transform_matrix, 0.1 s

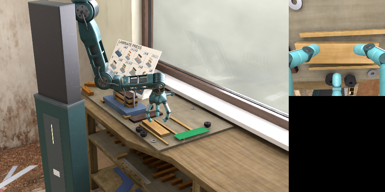R 312 -248 79, 0 0 -100, -79 -61 0, 70, tips 0 -44 152, 37 21 152, -37 21 152. Base. Camera -1153 -1324 926, 73 58 -37, 62 -78 0
matrix: 0.612 -0.791 -0.001 0.312 -0.791 -0.612 0.001 -0.248 -0.002 0.000 -1.000 0.079; gripper: 0.070; thumb: 0.000 -0.044 0.152; index: 0.037 0.021 0.152; middle: -0.037 0.021 0.152
base: 0.000 0.000 0.000

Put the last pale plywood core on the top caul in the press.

matrix: 0.612 -0.791 -0.002 0.312 -0.791 -0.612 0.002 -0.248 -0.002 0.000 -1.000 0.073; gripper: 0.074; thumb: 0.000 -0.045 0.152; index: 0.039 0.022 0.152; middle: -0.039 0.023 0.153
